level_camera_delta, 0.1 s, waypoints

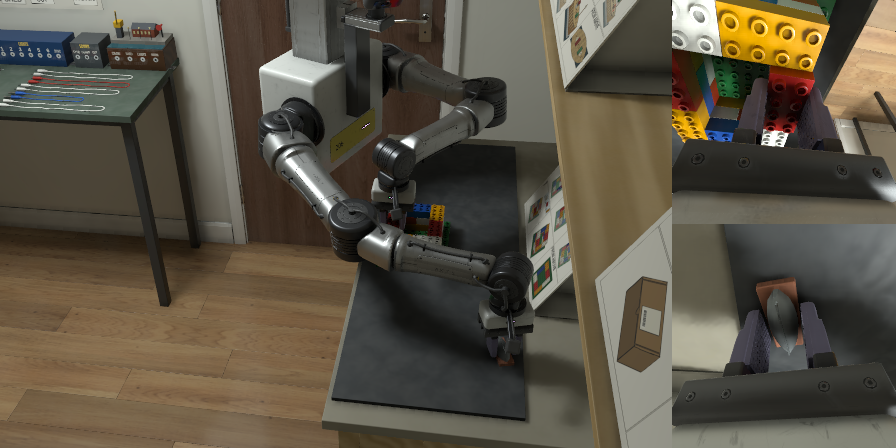R 294 1087 1102, 0 100 0, -99 0 -11, 32. L 100 1035 1462, 1 100 3, -98 0 18, 30. Base. Camera 1119, -2 58 82, 100 3 0

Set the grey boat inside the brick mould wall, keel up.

R500500500500500500484 L501509500497500501491 B500500500
